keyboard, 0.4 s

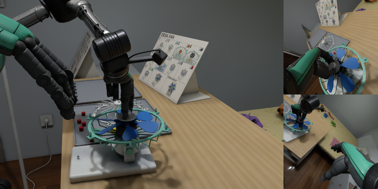R -150 120 273, 0 100 0, 92 0 40, 96, tips 15 -12 123, 21 106 124, 4 106 125, -13 107 122, -28 104 102. L -44 285 648, -1 100 1, -5 1 -100, 19, tips 15 -29 124, 24 -63 126, 7 -63 125, -10 -42 56, -22 -42 51. Base. Camera 442, 0 34 94, 100 1 0

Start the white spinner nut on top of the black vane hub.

L> f4 x14
